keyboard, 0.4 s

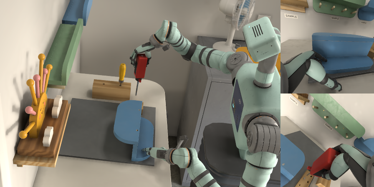R 95 890 1490, -3 99 -12, -100 -2 7, 34, tips 0 15 103, 19 60 105, 5 65 106. L 179 1139 1217, -10 64 76, 99 4 10, 52, tips 13 5 105, 12 -82 106, 5 -37 63. Base. Camera 1174, 6 57 82, 99 -11 0

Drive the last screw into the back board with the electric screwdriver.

R> a2 f39 w9 x15 L> x15 index 0 -1 -1
